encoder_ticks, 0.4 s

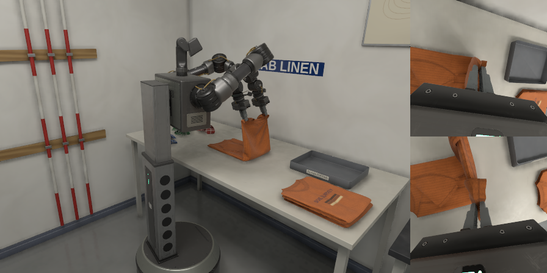R joints 123 3 -111 128 -72 5 20, 434 -95 275, 30 -14 -94, 15 -97 19, 8. L joints 112 -7 -115 75 -59 7 5, 632 -55 275, 38 -12 -92, 13 -98 18, 6. Torso joints 780. Base. Camera -647 -1426 736, 48 81 -32, 86 -51 1
3450,2083,782,3503,1234,2101,2279,8,3325,1964,737,2897,1380,2127,2104,6,780,0,0,2048

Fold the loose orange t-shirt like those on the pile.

3429,1978,795,3448,1246,2086,2346,8,3323,2055,724,3031,1388,2059,2120,7,780,0,0,2048
